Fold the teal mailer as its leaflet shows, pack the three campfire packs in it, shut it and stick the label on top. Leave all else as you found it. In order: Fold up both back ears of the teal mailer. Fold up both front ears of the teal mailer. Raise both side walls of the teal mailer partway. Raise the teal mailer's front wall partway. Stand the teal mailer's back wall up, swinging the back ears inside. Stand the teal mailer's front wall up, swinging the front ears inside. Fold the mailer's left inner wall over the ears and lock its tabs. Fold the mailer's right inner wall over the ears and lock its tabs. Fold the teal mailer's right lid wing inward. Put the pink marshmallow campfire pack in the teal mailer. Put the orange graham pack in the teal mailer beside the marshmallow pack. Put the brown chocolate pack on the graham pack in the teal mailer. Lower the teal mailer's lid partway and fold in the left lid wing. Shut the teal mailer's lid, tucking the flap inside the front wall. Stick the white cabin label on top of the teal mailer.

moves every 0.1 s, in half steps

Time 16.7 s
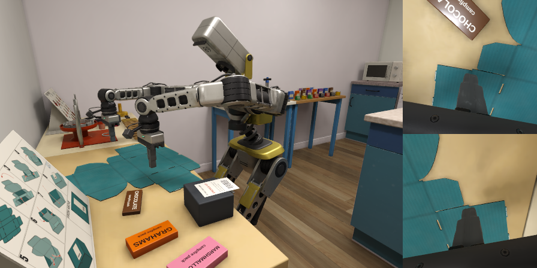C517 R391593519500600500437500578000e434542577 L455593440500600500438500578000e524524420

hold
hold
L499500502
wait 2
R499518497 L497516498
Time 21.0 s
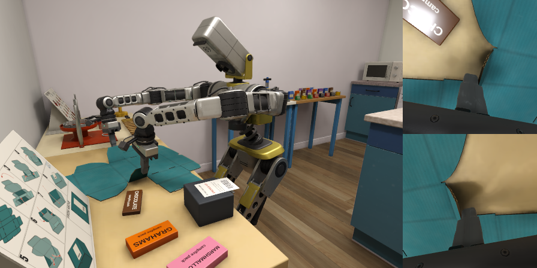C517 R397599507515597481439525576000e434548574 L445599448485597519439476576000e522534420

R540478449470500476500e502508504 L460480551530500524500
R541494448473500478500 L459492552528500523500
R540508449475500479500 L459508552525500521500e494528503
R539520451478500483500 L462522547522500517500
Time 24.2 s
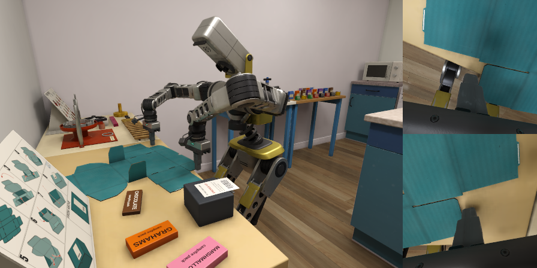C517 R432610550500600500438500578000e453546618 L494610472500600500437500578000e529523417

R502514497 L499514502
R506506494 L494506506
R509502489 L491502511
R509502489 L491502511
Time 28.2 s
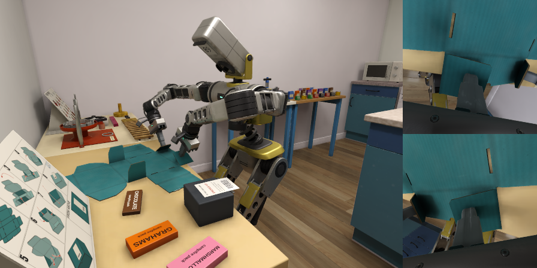C517 R450603528530588463445548568000e452547617 L477603494470588537445452568000e528533415

R434462575541500533500 L560462419459500467500
R418476575543500534500 L557476404457500466500
R402492571540500532500 L549490390460500468500
R390504560532500525500 L534504379467500472500e536478486
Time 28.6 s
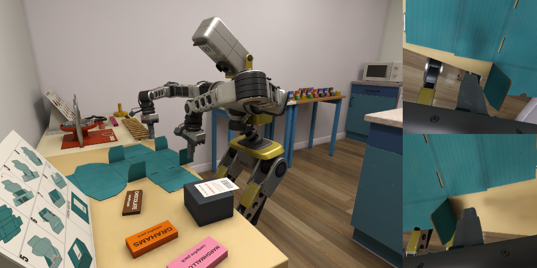C517 R431599543508599490438513577000e452544617 L487599473491599510438487577000e534521414

R383512544524500518500 L519512377477500480500e541492480
R384524517511500509500 L493524383e543514474
R390534495500500500500e467506453 L472532392502500501500e541530473
R409534485493500496500e472508456 L468532415506500506500
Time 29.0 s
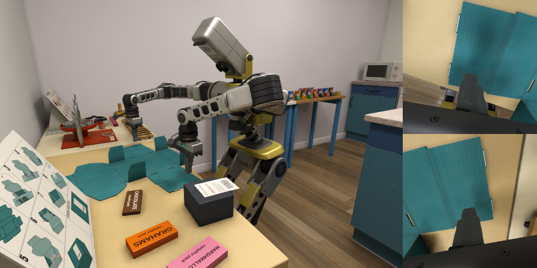C517 R408604546504600496438506578000e446545610 L485604449496600505437494578000e542523409

R434524486493500496500e476506461 L474524440504500505500
R465514492 L485512471
L494504490
hold
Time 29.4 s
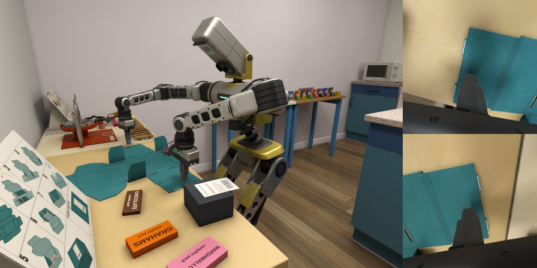C517 R402606545506600493438509578000e443546605 L482606444495600507438492578000e545526408

hold
R501508498500500500540 L497506501500500500540
R503514499500500500540 L496514502500500500540
R503518499500500500540 L496518502500502500540
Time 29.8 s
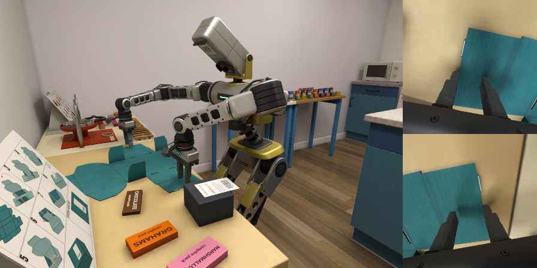C517 R402608544506600493438509578052e443547605 L482608444495600506438492578043e544527408

R504520498500500500516 L497518501500502500522
R502516497 L497516501
R502510497 L496512502
R506504494 L493506508
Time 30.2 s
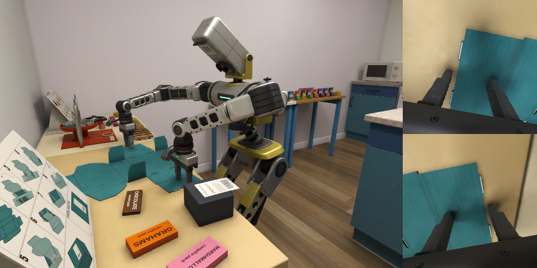C517 R403611544505600493438509578056e443548604 L481611444495600506438492578056e542529408

R511502488 L490500513
R510502487 L490500513
R506500490 L492500509
R506496490 L492494509503500502500
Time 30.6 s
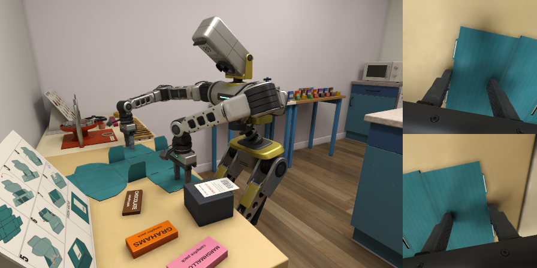C517 R403611543505600494438507578057e443548604 L480611445496600505438493578057e540529409

R508490491497500498500 L492488509504500505500
R510476487493500496500 L492474509506500506500
R511464485492498493500 L490462513508500507500
R514456480491498492500 L486456517509500508500
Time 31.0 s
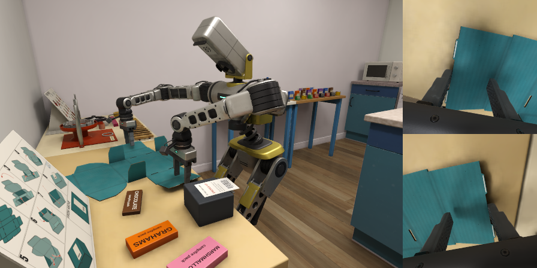C517 R404605542506600492439510578057e443547605 L480605446494600508438490578057e542527409

R518456476491498492500 L483454522509500508500
R521460471491498492500 L480458528509502508500
R522468469491498492500 L479464529509502508500
R521476471 L480474528509500508500
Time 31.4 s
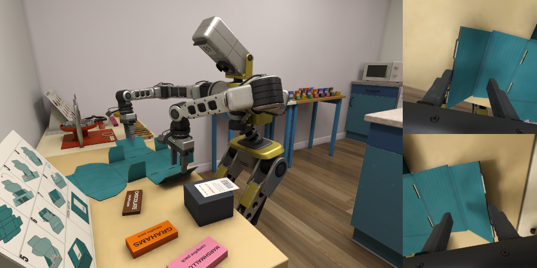C517 R407596539509599488439515578057e443545604 L477597450491599511439485578057e543524409

R517488478492500493500 L484486521508500507500
R502502497492498493500 L498500503508500507500
R486518517491498492500 L514516483508500507500
R473534531491500492500 L526534466510500506500e550522478
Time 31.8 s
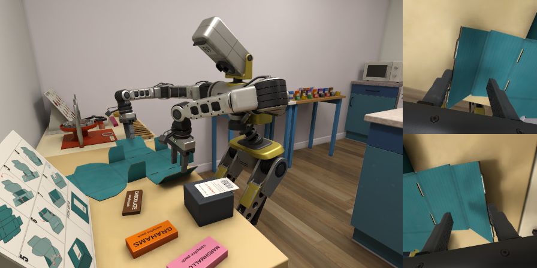C517 R406597540513598484439520577056e443545605 L478598448487598515439480577056e545525408

R470546536490500494500 L531546462509500508500
R480554528 L521552475
R491552511497500498500 L508552491503500502500
R503530495491500492500 L495530504509500508500
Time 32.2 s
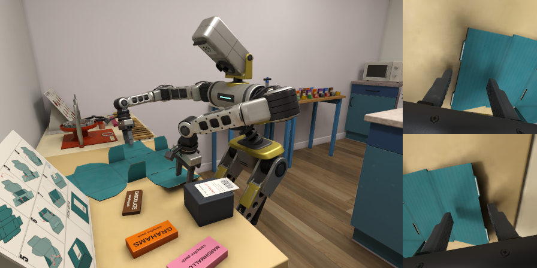C517 R402608544516597480440526576056e444548606 L481608444484597520440475576056e552531405

R511504485485500487500 L489504512515500513500
R513486485485500489500 L488486516514500512500
R512480486492500493500 L488480516509500505500
R514472483502500501500 L485472519499500497500
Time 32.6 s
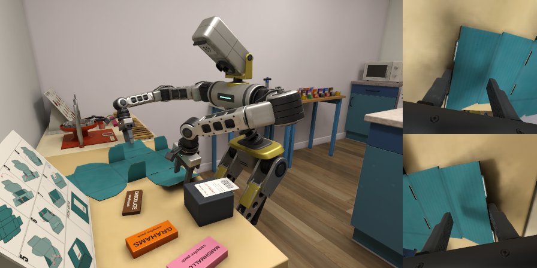C517 R405605541522594472442535573056e444549607 L479605447478594528442465573056e555534404

R519468474511500509500 L480466523489500491500
R521472471522500517500e488478484 L478472527478500483500
R524482470532500525500 L476480530468500475500e405450545
R523490472534500526500 L477490528466500474500e402452555
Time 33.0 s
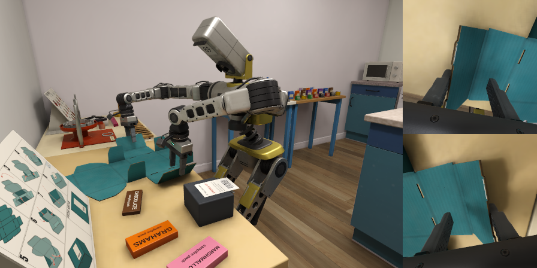C517 R409600535508599490438513578056e442545604 L475600452492599511439487578056e541526409

R518496476528500523500 L482494524471500479500
R511500485517500514500 L489498515482500487500
hold
hold
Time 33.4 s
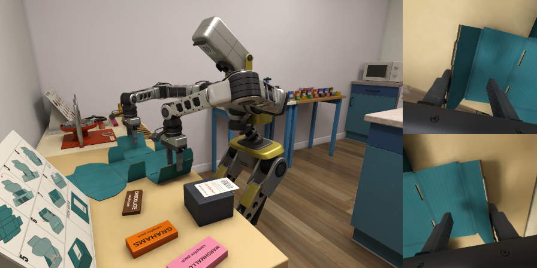C517 R411599533499600500438500579056e440544599 L473599455500600500438500578056e530522417

hold
hold
R497504498500500500460 L496504502500498500460
R495506497500498500460 L495506502500498500460
R495504497501498498460 L497504501500500500460
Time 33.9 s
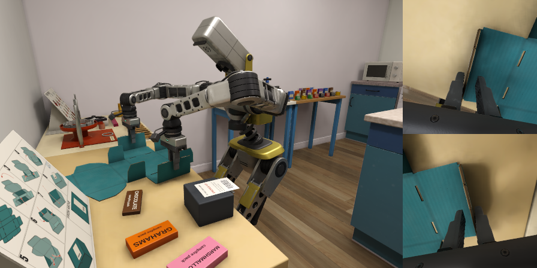C517 R410600533500600500437500578005e440544599 L472600455500600500437500578010e529522417

R499496497500500500483 L498496499500500500480
R501486498500500500500 L499486502
R503476495 L497476505
R506460490 L492460509
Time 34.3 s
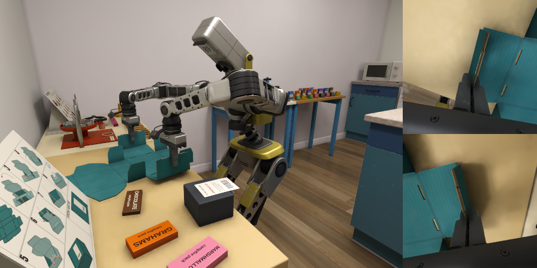C517 R410598533500600501438499578002e440543598 L472598455500600499438500578002e529521417

R512446484 L487446515
R518442476 L480442523
R524446470 L476446530
R529456466 L471454534
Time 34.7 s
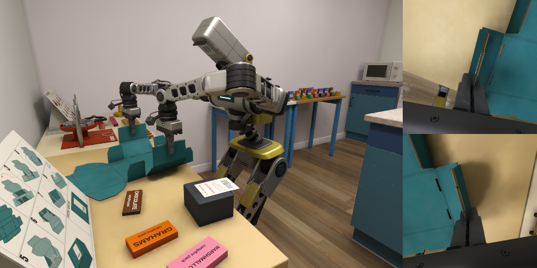C517 R414585527500600501438499578002e438540595 L468585460500600499438501578002e527516421

R532464460 L467464541
R535472455 L463472546e463486541
R537480454 L463480546e465488542
R532490460 L469490538
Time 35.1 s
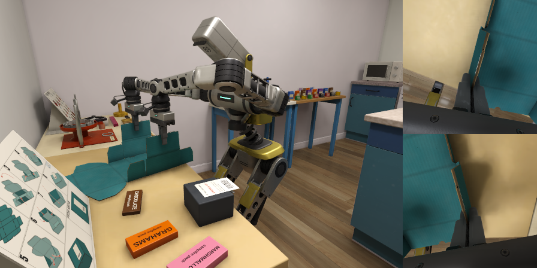C517 R422580518500600501438499578002e436538588 L461580470500600499438501578002e520513429

R524496470 L477496528
R513498485 L487498515
L494500506
R501500498
hold
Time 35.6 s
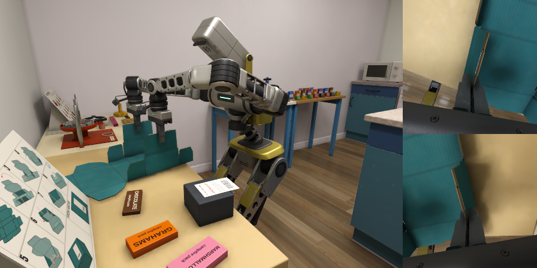C517 R424580515500600501438499578002e435538585 L458580472500600499438501578002e517514432

L500500500
R498500503498500499540 L504500498502500501540
R482506524498500499540 L518506476502500501540
R463510548498500499540 L537510454500498500536
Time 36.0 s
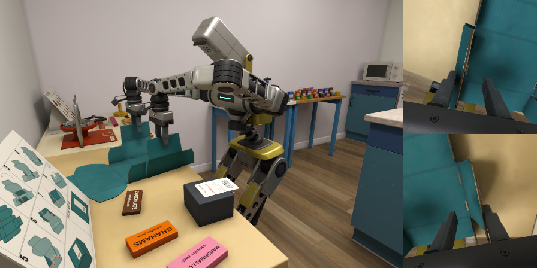C517 R421580519500600500438500578051e436538587 L461580469499600500438500578042e519514430

R456504562500500500515 L550504444
R461490561e516494546 L552490449
R480464544 L538464469
R497444521 L522444494
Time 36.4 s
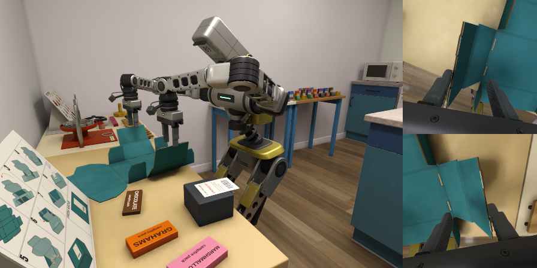C517 R415576529500600500438500578056e439537595 L470576461499600500437500578056e529512421

R502458508 L507458504
R502484501 L502484501
R500500500
hold
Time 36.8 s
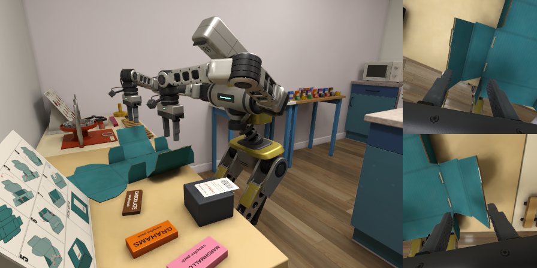C517 R416572530500600500438500578056e439536595 L471572461500600500437500578056e531510421

R505500496500500500536 L502500504501502498472
R522500473 L507504520502502497500e496494507
R542500446 L512506536505500496500
R560500423 L518508549506500494500
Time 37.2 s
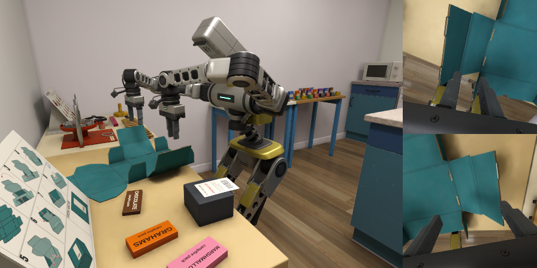C517 R420572524500600500438500578092e437535592 L472573465502600501438500578028e529509423

R571502411e484488436 L523512557508500491500
R575510409 L528520560508500491500
R569526415 L531526554507500492500
R552560437 L532534548507500492500
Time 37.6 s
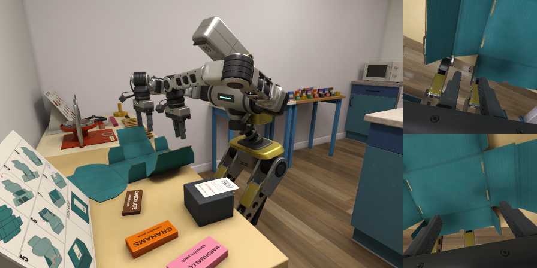C517 R436576504500600500438499578092e434534576 L479577478508599507438500578028e526510425

R531592462 L532538546507500492500
R513612485 L531540543507500492500
R503616495e499548502 L532542541507500492500e483512509
R500604500e502542505 L529546535506500494500
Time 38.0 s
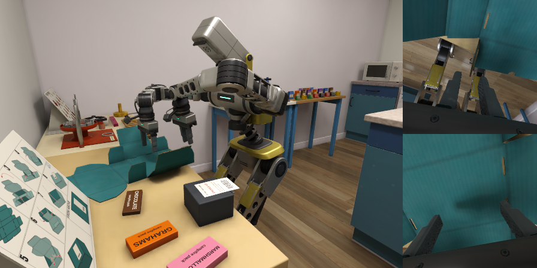C517 R439599500500600500438500578092e434544572 L485586487514598511438500578028e522514426

R499586502e502538504 L522552526503500495500
R499560502e502526501 L513560517502500497500
R500538500e501514503 L507560508
R500524500 L502550501
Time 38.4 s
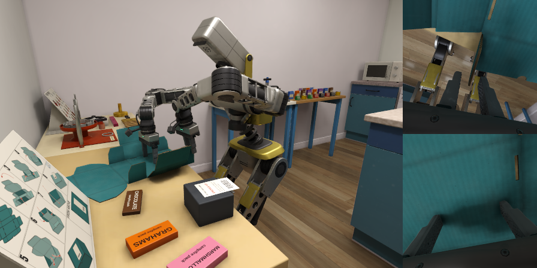C517 R439611500500600500438500578092e434550572 L488599490516598512438500578028e518519428

R500520500 L500536500
R500520500 L498520499
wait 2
L498500499
hold
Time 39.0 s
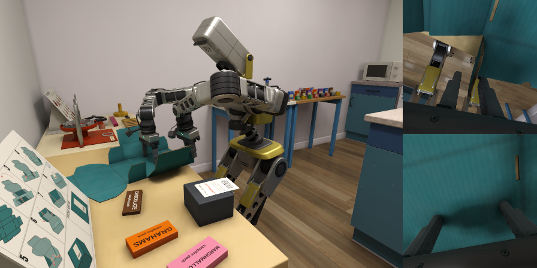C517 R439611500499600500438500578092e434550572 L488602490516598512438500578028e517522428

hold
L497500498501500498500
hold
hold
hold
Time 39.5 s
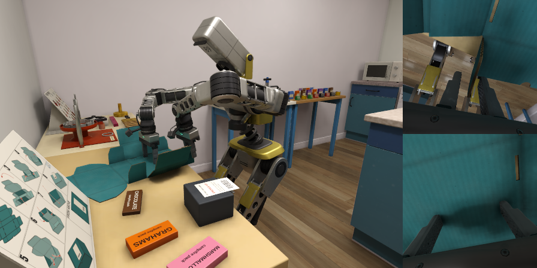C517 R439611500499600500438500578092e434550572 L488602490516598513438500578028e517522428

L498500499500500500472
hold
hold
hold
hold
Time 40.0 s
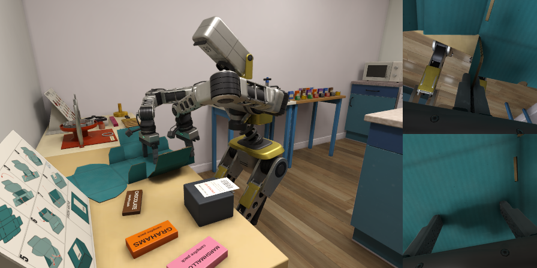C517 R439611500500600500438500578092e434550572 L487602490516598513438499578002e517522428

hold
L493490492503498495509
L483480486506498490500
L471474479507498488500
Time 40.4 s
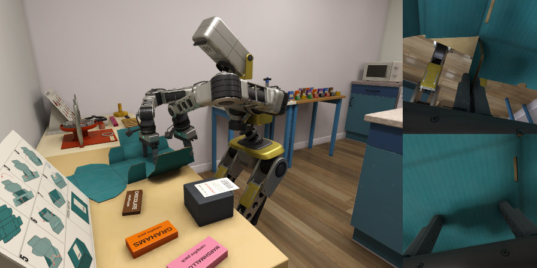C517 R439611500499600500438500579092e434550572 L486600489521596517438500579003e517523427

L460472473509500489509
L452476468511498488500
L447486468511498488500
L445496467511498488500
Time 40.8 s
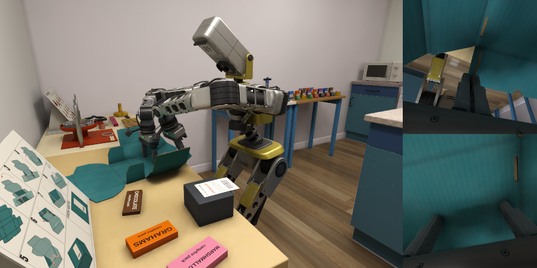C517 R439611500499600499438500579092e434550572 L478596482532592524439501579003e516528427

L445508467510496490500
L447518468510496490500
L452526471510498490500
L460528477508498493500
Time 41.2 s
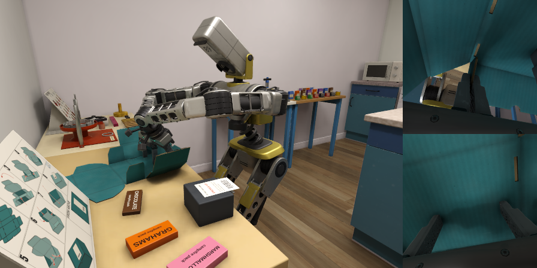C517 R439611500499600499438500579092e434550572 L469598476541585531439501579003e511535431

L471526486505496496500
L482518492
L489512499
hold
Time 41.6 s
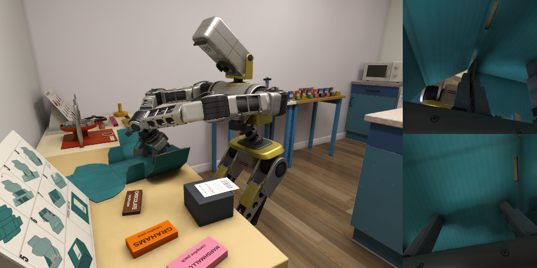C517 R439611500499600499438500579092e434550572 L466600474543584533438501579003e509539433

hold
L502500505498498503527
L507492511497498505500
L517484519495500509500e516468484
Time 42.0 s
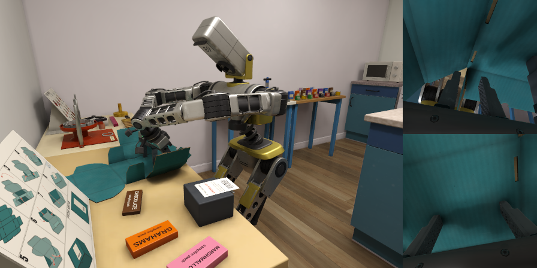C517 R439611500499600499438500579092e434550572 L468599476540586532438500578030e510537432

L521478516491500511500
L503460499487502515500
L477444476484504521500
L449444453482504524500
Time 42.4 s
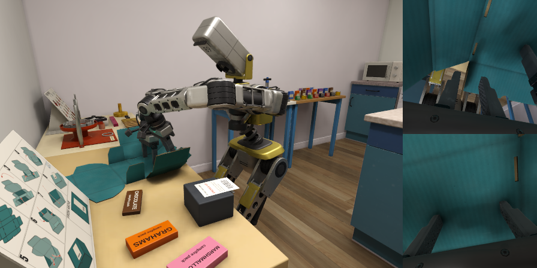C517 R439611500499600499438500579092e434550572 L467590474529593522439500580030e514528429

L426460435482504524500
L411482426484502521500
L404498425487500518500e470504536
L402508426488500516500
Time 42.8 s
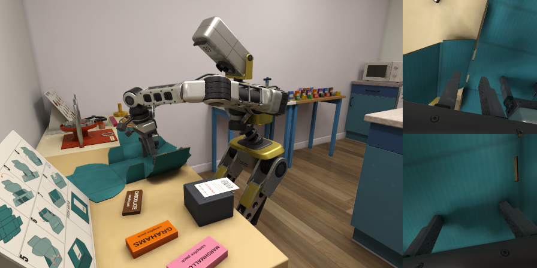C517 R439611500499600500438500579092e434550572 L448586458514598511440500580030e511525434

L404514427487500515500
L423544440488500514500
L446572458491500511500
L469578478
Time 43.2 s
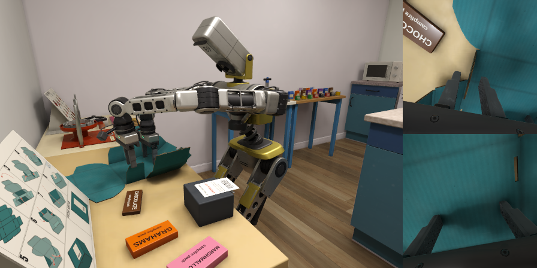C517 R439611500499600500438500579092e434550572 L434595447506600504440500580030e503534445

L488566493
L497540501
hold
hold
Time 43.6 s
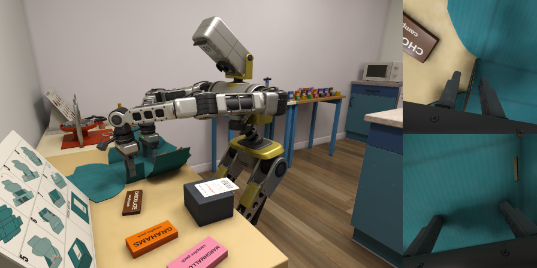C517 R439611500499600499438500579092e434550572 L433602447506600504440500580030e502539446

L498502499
L498502499500500500470
hold
hold
hold
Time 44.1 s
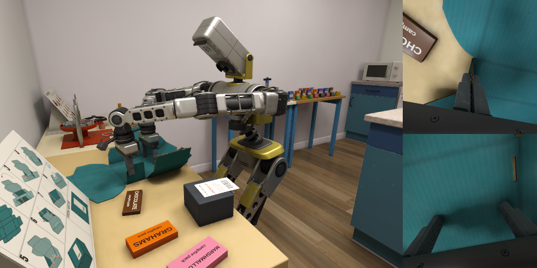C517 R439611500499600499438500578092e434550571 L433602448505600505440499580002e502539446

hold
hold
L506492501494500503509
L516482509491500508500
L528472520488500514500
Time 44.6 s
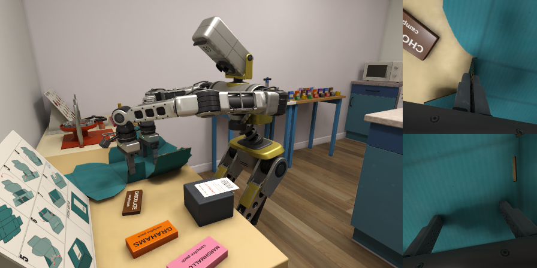C517 R439611500499600500437500578092e434550572 L434601448501600501440500580003e504535441

L536470530488500516500
L541476537488502516509
L544484544489504515500
L545498546488502516500e526452487
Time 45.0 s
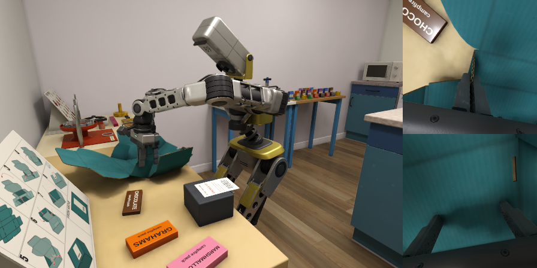C517 R439611500500600500437500577092e434550572 L442596454488599490439501579004e513523432

L545510546488502516500e521456496
L543524545489504515500
L539532541492504514500
L531536534497502510500
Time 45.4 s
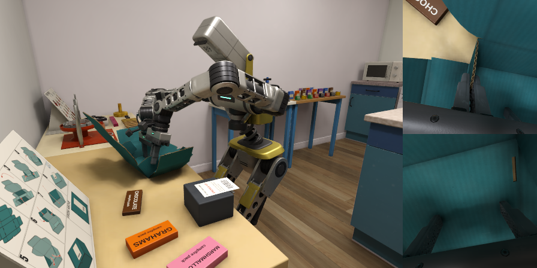C517 R439611500499600500437500577092e434550572 L451598461475595479439501579004e516515432

L521534523500502504500
L510524515
hold
hold
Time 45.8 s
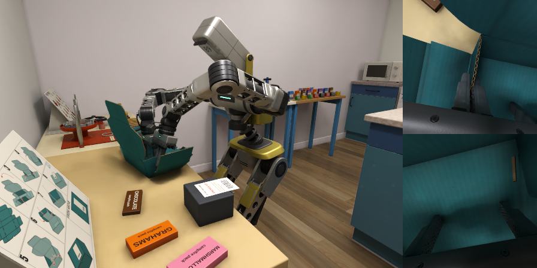C517 R439611500499600500437500577092e434550572 L455601464472594478439500579003e516515433

hold
R499486502501502498460 L503516506501502498490
R500448500501502498460 L508522509
R500404496498502499460 L514522508
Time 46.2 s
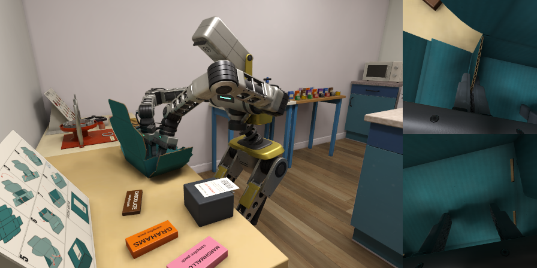C517 R439606500500600500437500578052e434548572 L455602464471593478439500579002e515515433

R503388499499496502462 L516526509
R504400514502476508500 L512526507
R504424530504456514500e503454520 L510524506
R500456544505442516500
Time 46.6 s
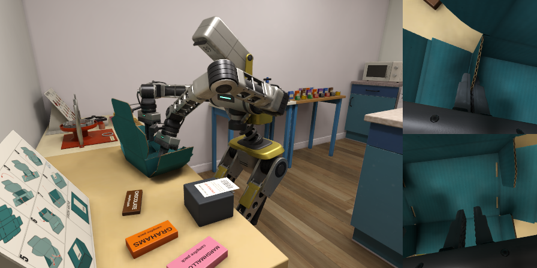C517 R440586503494600500425496566014e434538574 L456603465468592476440500580002e515515433

R499480550505434519500
R499490550506432522500
R499492550506432522500
R499492550506432522500
